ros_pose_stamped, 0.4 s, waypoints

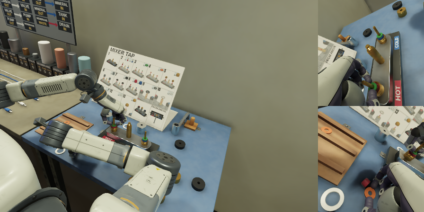R 399 138 -4, 0 14 -99, 100 0 0, 10, tips 18 29 107, 18 63 108, 7 45 63, -10 42 56, -22 42 51. L 539 77 65, -4 -3 -100, -50 87 -1, 6, tips 18 -32 107, 18 -60 108, 6 -44 67, -10 -42 59, -21 -41 54. Base. Camera 38 -308 576, 79 31 -53, 43 -89 12
right_pose: {position: {x: 0.3993, y: 0.1376, z: -0.0035}, orientation: {x: -0.705, y: -0.705, z: -0.052, w: 0.051}}
right_gripper: {position: 0.0101}
right_thumb: {thumb_x: 0.0176, thumb_y: 0.0292, thumb_z: 0.1067}
right_index: {index_x: 0.0176, index_y: 0.0634, index_z: 0.1082}
right_middle: {middle_x: 0.0067, middle_y: 0.0451, middle_z: 0.0627}
right_ring: {ring_x: -0.0104, ring_y: 0.0420, ring_z: 0.0559}
right_little: {little_x: -0.0221, little_y: 0.0424, little_z: 0.0509}
left_pose: {position: {x: 0.5388, y: 0.0770, z: 0.0649}, orientation: {x: 0.260, y: -0.965, z: 0.010, w: 0.025}}
left_gripper: {position: 0.0056}
left_thumb: {thumb_x: 0.0180, thumb_y: -0.0318, thumb_z: 0.1066}
left_index: {index_x: 0.0179, index_y: -0.0604, index_z: 0.1085}
left_middle: {middle_x: 0.0063, middle_y: -0.0443, middle_z: 0.0666}
left_ring: {ring_x: -0.0095, ring_y: -0.0418, ring_z: 0.0591}
left_little: {little_x: -0.0210, little_y: -0.0407, little_z: 0.0535}
base: {forward: 0.0000, left: 0.0000, turn_left: 0.000}

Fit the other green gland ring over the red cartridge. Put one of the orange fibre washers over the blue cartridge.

right_pose: {position: {x: 0.3979, y: 0.1351, z: -0.0026}, orientation: {x: -0.705, y: -0.705, z: -0.051, w: 0.051}}
right_gripper: {position: 0.0000}
right_thumb: {thumb_x: 0.0173, thumb_y: 0.0350, thumb_z: 0.1034}
right_index: {index_x: 0.0187, index_y: 0.0555, index_z: 0.1047}
right_middle: {middle_x: 0.0067, middle_y: 0.0443, middle_z: 0.0632}
right_ring: {ring_x: -0.0106, ring_y: 0.0422, ring_z: 0.0558}
right_little: {little_x: -0.0217, little_y: 0.0424, little_z: 0.0507}
left_pose: {position: {x: 0.5388, y: 0.0771, z: 0.0640}, orientation: {x: 0.260, y: -0.965, z: 0.009, w: 0.025}}
left_gripper: {position: 0.0021}
left_thumb: {thumb_x: 0.0176, thumb_y: -0.0335, thumb_z: 0.1050}
left_index: {index_x: 0.0190, index_y: -0.0574, index_z: 0.1063}
left_middle: {middle_x: 0.0063, middle_y: -0.0443, middle_z: 0.0656}
left_ring: {ring_x: -0.0105, ring_y: -0.0418, ring_z: 0.0581}
left_little: {little_x: -0.0207, little_y: -0.0407, little_z: 0.0534}
base: {forward: 0.0000, left: -0.0002, turn_left: 0.000}
